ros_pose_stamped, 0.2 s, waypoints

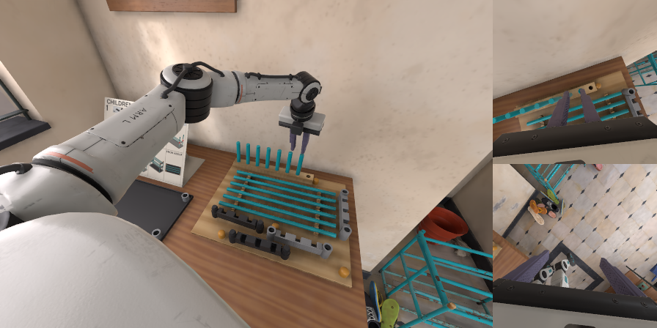R 300 -420 266, 0 0 -100, -57 -82 0, 128. L 703 282 164, 33 7 -94, 18 -98 0, 27. Base. Head 40 40. Camera 135 54 574, 59 49 -64, 64 -77 0
right_pose: {position: {x: 0.3004, y: -0.4201, z: 0.2660}, orientation: {x: -0.954, y: 0.299, z: -0.001, w: 0.001}}
right_gripper: {position: 0.1280}
left_pose: {position: {x: 0.7028, y: 0.2820, z: 0.1644}, orientation: {x: -0.981, y: -0.088, z: -0.171, w: 0.018}}
left_gripper: {position: 0.0270}
base: {forward: 0.0000, left: 0.0000, turn_left: 0.000}
head: {pan: 0.699, tilt: 0.696}

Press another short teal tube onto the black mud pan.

right_pose: {position: {x: 0.3003, y: -0.4199, z: 0.2661}, orientation: {x: -0.954, y: 0.299, z: -0.001, w: 0.002}}
left_pose: {position: {x: 0.7164, y: 0.2689, z: 0.1584}, orientation: {x: -0.982, y: -0.076, z: -0.174, w: 0.012}}
head: {pan: 0.696, tilt: 0.696}
